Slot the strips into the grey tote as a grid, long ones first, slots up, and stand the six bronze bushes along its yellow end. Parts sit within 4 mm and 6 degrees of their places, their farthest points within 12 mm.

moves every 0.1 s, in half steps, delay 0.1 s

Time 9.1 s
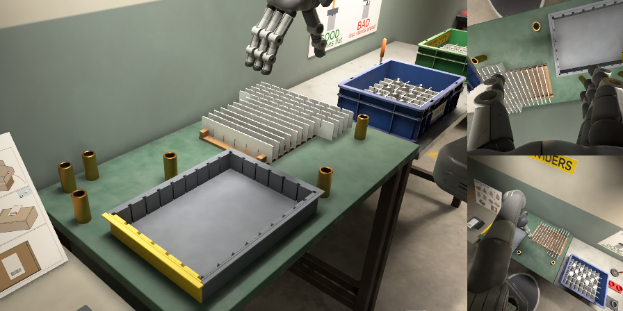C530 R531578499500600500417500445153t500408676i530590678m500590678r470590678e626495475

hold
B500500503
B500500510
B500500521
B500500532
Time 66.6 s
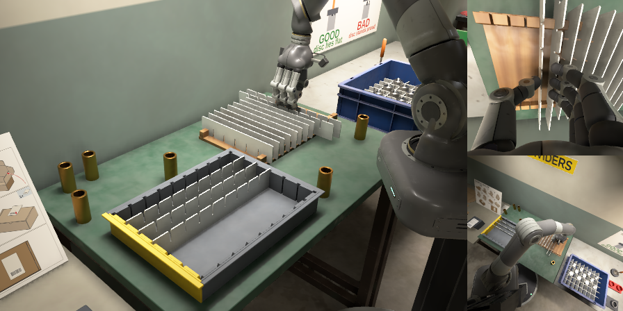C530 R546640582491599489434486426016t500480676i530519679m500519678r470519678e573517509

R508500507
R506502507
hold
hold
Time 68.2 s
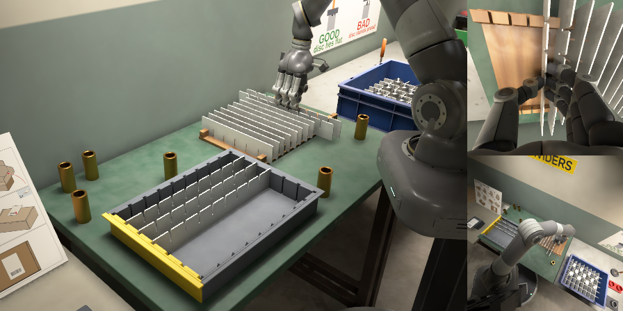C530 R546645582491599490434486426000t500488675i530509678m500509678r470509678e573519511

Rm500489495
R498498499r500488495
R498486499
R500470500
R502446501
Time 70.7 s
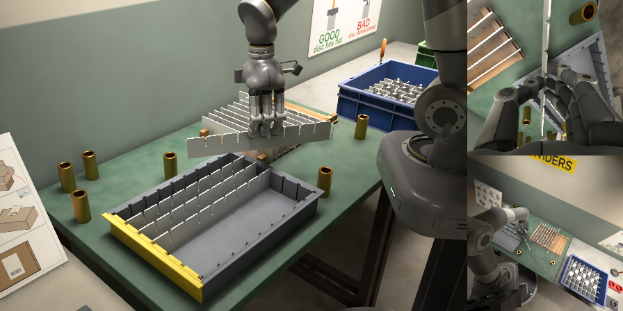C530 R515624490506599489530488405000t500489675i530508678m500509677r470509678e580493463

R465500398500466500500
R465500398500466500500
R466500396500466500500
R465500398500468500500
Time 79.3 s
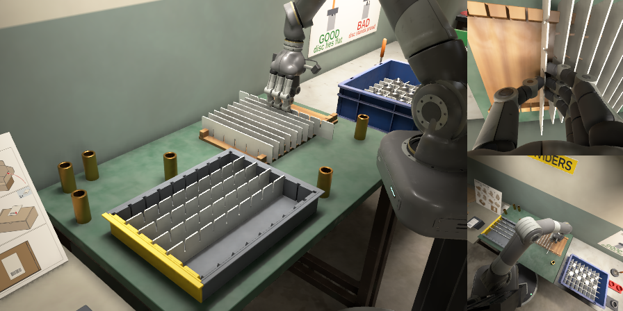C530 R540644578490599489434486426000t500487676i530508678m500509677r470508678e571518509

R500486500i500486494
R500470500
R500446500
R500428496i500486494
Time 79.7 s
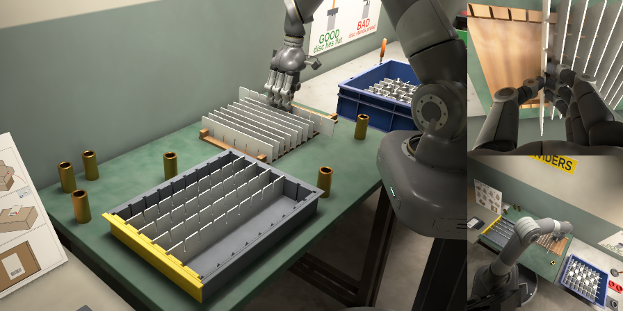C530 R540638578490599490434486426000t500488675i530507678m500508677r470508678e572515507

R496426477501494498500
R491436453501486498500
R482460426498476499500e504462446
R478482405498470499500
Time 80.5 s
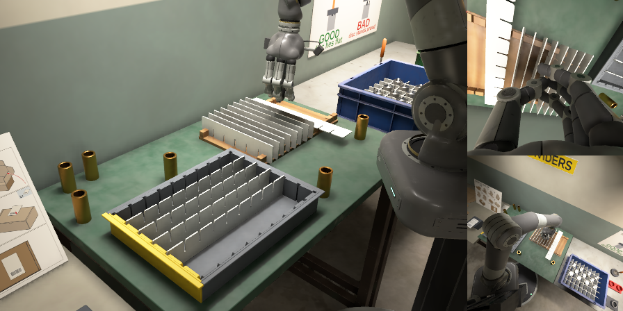C530 R532624545496599488464487408000t500495673i530495673m500512678r470497673e577500484

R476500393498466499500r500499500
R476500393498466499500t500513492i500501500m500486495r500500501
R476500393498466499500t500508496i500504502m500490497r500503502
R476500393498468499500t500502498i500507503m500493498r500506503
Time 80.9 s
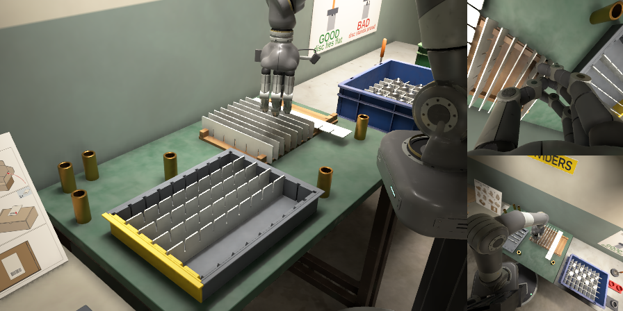C530 R527624522500599487489487401000t500495673i530496673m500512678r470497674e580495473

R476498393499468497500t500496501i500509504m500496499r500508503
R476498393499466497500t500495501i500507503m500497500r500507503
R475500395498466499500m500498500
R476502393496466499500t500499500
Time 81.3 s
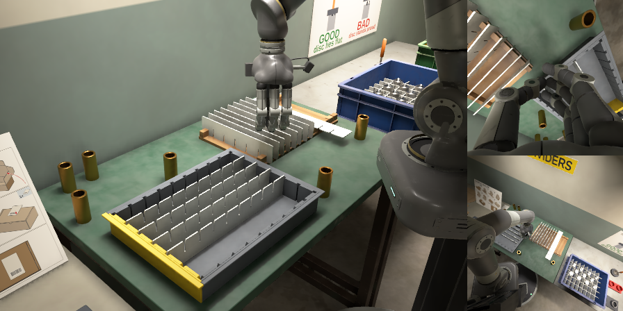C530 R522624498504599487514487402000t500490674i530504677m500511679r470505677e583493465

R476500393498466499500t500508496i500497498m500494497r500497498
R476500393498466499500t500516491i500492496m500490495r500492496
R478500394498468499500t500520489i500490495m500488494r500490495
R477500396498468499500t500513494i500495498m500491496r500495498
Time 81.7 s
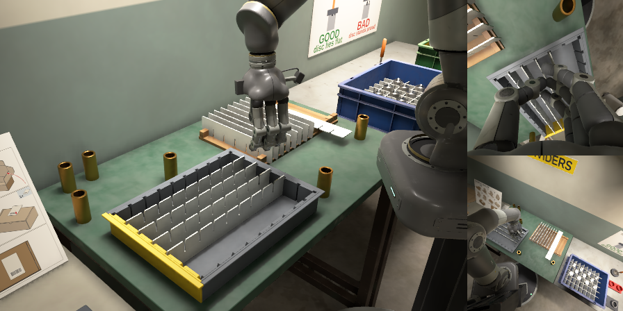C530 R517624474508599488539486409000t500494672i530498674m500511678r470499674e583492459

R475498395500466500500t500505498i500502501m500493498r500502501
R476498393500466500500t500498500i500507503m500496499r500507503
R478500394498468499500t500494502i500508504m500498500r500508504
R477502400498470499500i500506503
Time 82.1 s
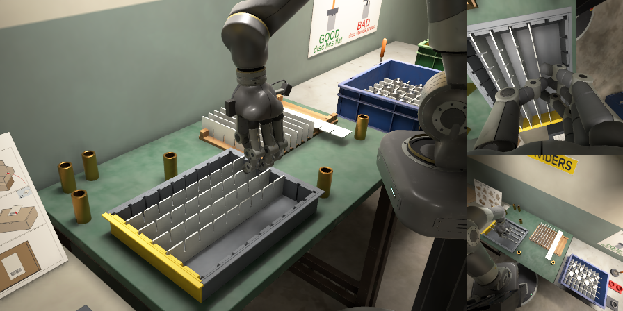C530 R511624451512599491561486422000t500492673i530502676m500512678r470502676e579493455

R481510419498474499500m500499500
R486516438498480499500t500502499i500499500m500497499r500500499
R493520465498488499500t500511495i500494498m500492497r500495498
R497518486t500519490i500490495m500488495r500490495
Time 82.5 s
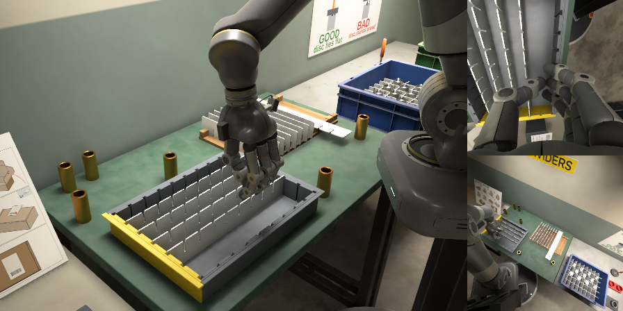C530 R508627437514599493572485432000t500491673i530503677m500511678r470504676e573495454

R499510497499500502500t500516492i500493496r500492497
Rt500508496i500499499m500492497r500498499
Rt500501499i500505502m500495498r500505502
Rt500495502i500508504m500498500r500508504
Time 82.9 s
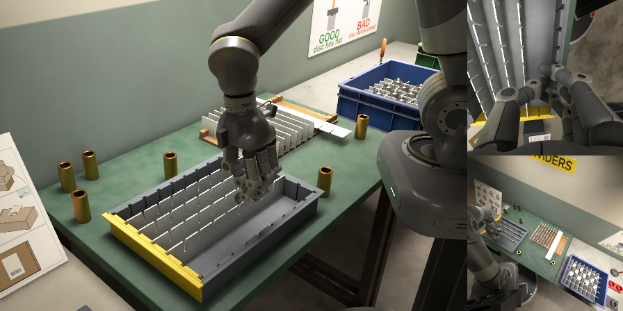C530 R508628437513599493572485432000t500494672i530498674m500512679r470498674e572495454

R501500503t500493502i500508503m500500501r500509503
R504500510500502500500t500479506i500522506m500516504r500522506
R507500520500506500500t500456507i500544507m500537505r500544507
R511500532500510500500t500439503i500561503m500556501r500560503
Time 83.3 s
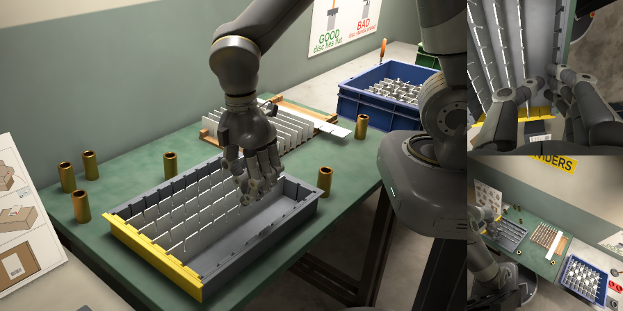C530 R509628439513599493571485431028t500475678i530521681m500526683r470521681e573494454

R513500542502512501500t500452500
R518500552501516503500t500462495
R520500562501518503500t500478495i500518495m500517495r500518495
R525500568502520501500t500487497
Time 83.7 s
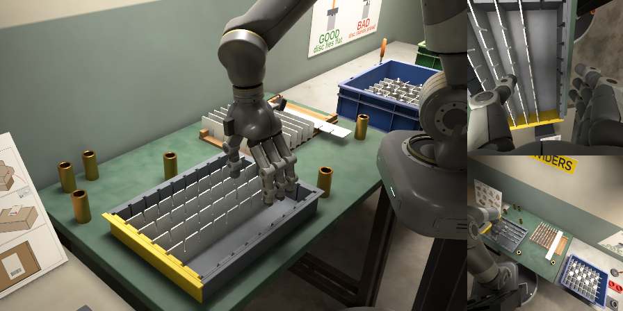C530 R512628450511599492562487423124t500424677i530569681m500571681r470568681e578493456

R523500572502522501500m500507497
R524500574502522501500t500498500m500502499
R526500575502522501500t500501500
R525500572502522501500t500502500m500499500
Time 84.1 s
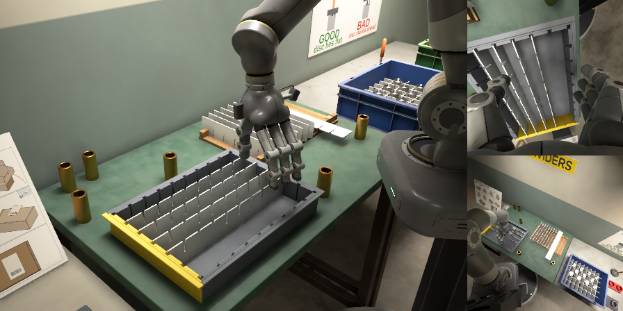C530 R518628466509599491549488414135t500419676i530576678m500577678r470576678e582492457

R525500572504522501500
R524500574504522501500
R524500574502522501500
R525500572502522501500
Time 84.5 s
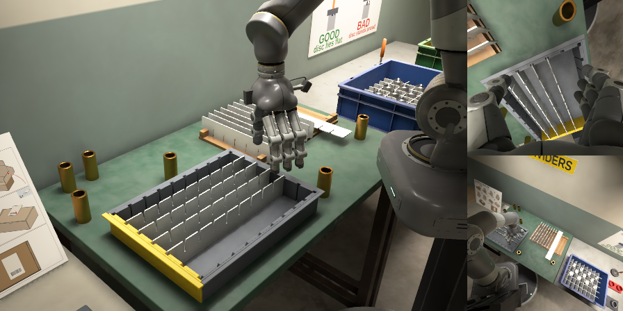C530 R523628482506599491533489406133t500421676i530576678m500576678r470576678e585492460

R525500572504522501500
R525500572504522500500
R524500574503522499500
R524500574502522501500
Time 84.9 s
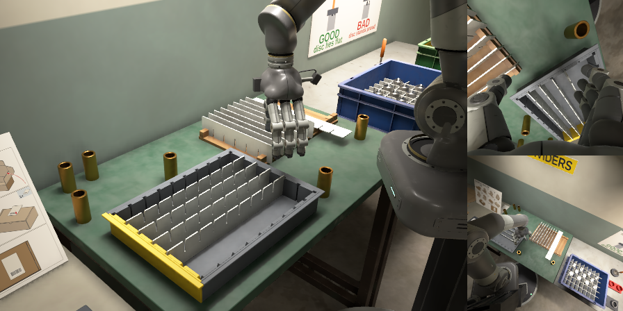C530 R529628499504600492517491402133t500421676i530576678m500576678r470576678e585492463

R524500574504522501500
R525498572504522501500
R525500572504522500500
R524500574503522499500
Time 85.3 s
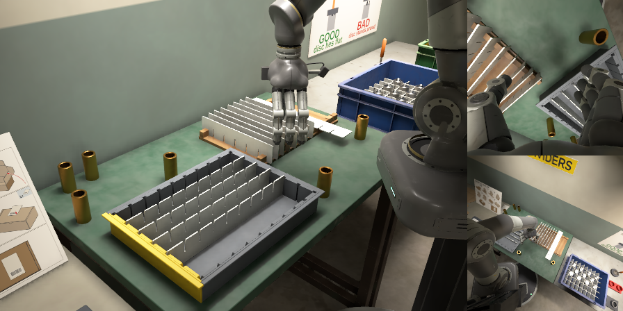C530 R534628515502600493500493400133t500421676i530576678m500576678r470576678e585493468

R524500574502522501500
R525500572504522501500
R525500572504522500500
R523500572503522499500
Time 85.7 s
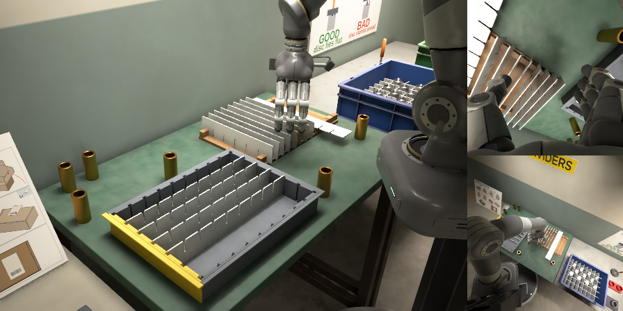C530 R540628531500600494483494402133t500421676i530576678m500576678r470576678e583495474

R524500574503522499500
R524500574504520500500
R525500572504522500500
R525500572503522499500
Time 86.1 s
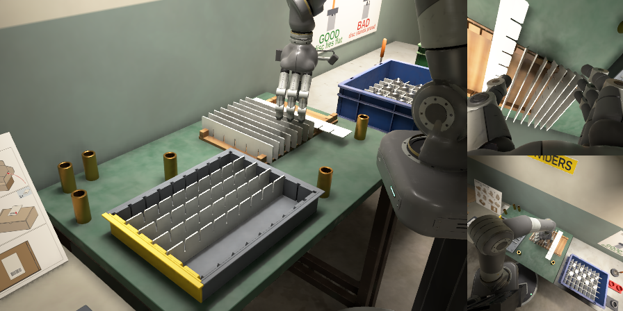C530 R545628547500600496467496406133t500421676i530576678m500576678r470576678e581498482

R525500572502522501500
R525500572504522501500
R525500572504522500500
R525500572504522500500
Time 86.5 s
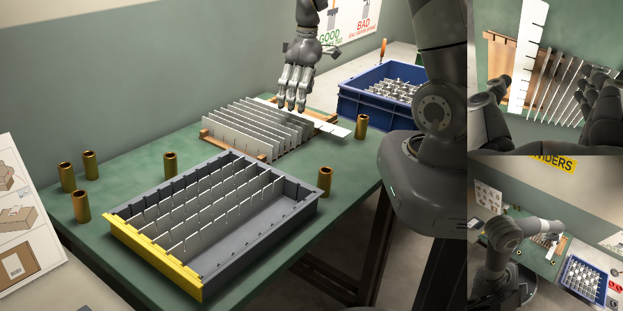C530 R551628564499600497451497413133t500421676i530576678m500576678r470576678e579502490

R523502572503522499500
R522508569503520499500
R520516564503518499500
R517524550503514499500
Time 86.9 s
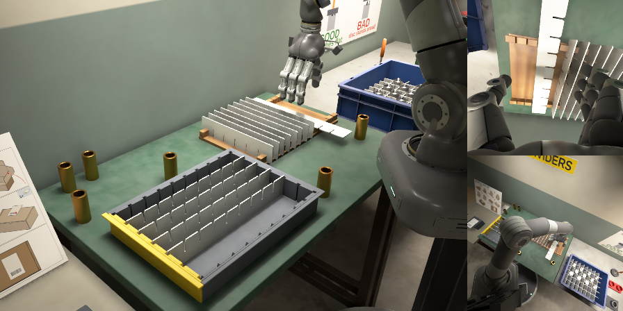C530 R556630579500600499438499421133t500421676i530576678m500576678r470576678e577508499

R511528537503510499500
R509528525502508501500
R507528516502506501500
R503522508
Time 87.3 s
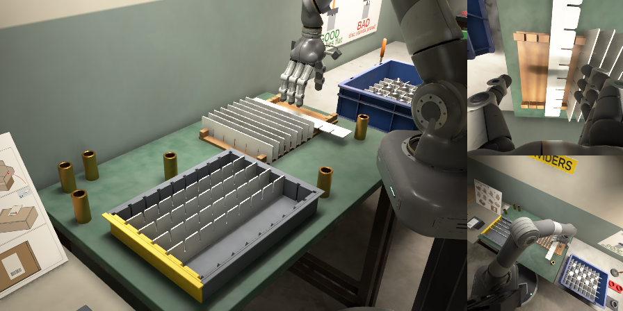C530 R558636585500600499433499426133t500421676i530576678m500576678r470576678e575513505

R499516502
hold
R500502500
hold
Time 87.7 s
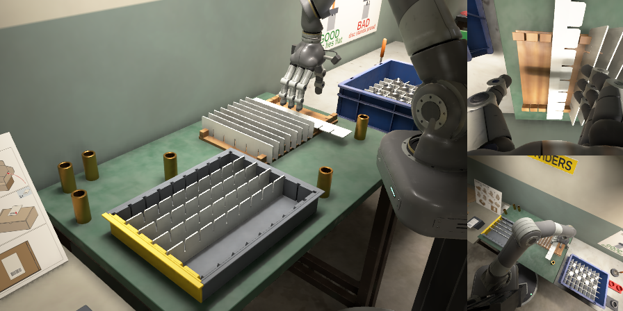C530 R558639586500600500433500426133t500421676i530576678m500576678r470576678e575514506

hold
R501502498503500499500t500508500i500491500m500492500r500491500
R501504498503500497500t500512500i500487500m500488500r500488500
R498504499503500497500t500511500i500487500m500488500r500488500
R498504499503500497500t500508500i500487500m500488500r500488500
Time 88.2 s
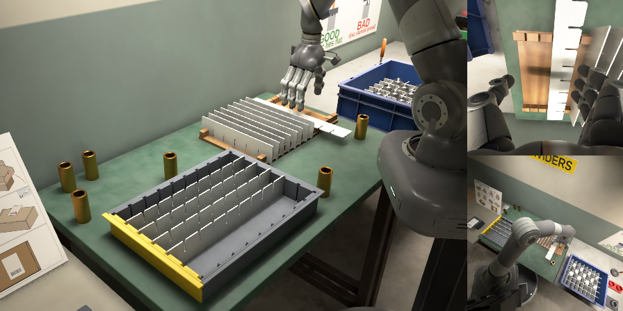C530 R558639586501600502433502426113t500430676i530565678m500566678r470566678e574514505

R501504498504500495500t500505500i500487500m500488500r500488500
R501504498t500505500i500487500m500488500r500488500
R498506499503500497500t500507500i500487500m500488500r500488500
R498506499505500498500t500509500i500488500m500488500r500488500
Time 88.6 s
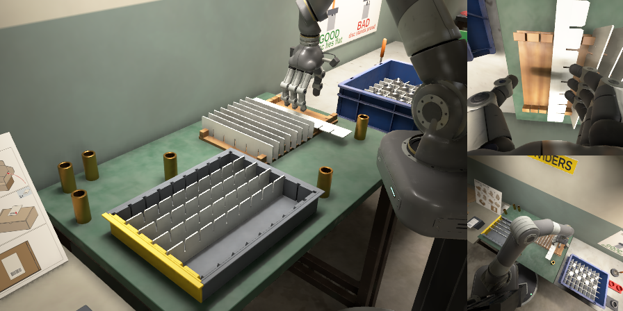C530 R558641586504600504433506426094t500436676i530550678m500552678r470552678e572514505

R498506499505498498500t500511500i500495500m500488500r500489500
R499504497503498497500t500511500i500495500m500495500r500495500
R498504499504500495500t500511500i500496500m500496500r500496500
R498504499504500495500t500512500m500498500
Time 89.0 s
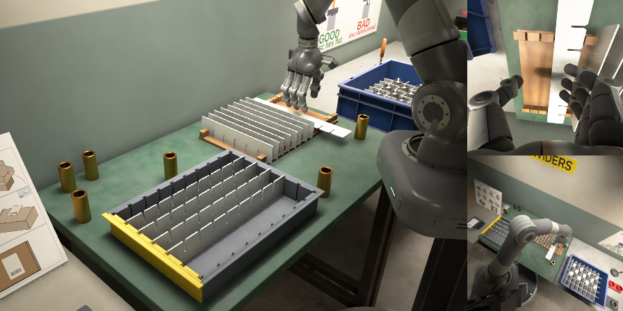C530 R557642585506600508434510426073t500447676i530542678m500543678r470543678e571513503

R501506498503500497500t500502500i500499500
R501506498503500497500t500509499i500494499m500493499r500494499
R498506499503500497500t500505500i500499500m500499500r500499500
R496504499503500497500t500509499i500496500m500496500r500497500
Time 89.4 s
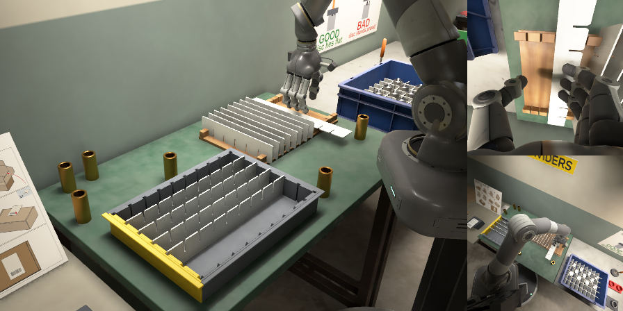C530 R557643585509599510434513426060t500455676i530538677m500538678r470538677e569514502

R500504500503500497500t500502500i500502500m500502500r500502500
R500504500503500497500i500502500m500502500r500502500
R499506497503500497500
R499506497506498496500
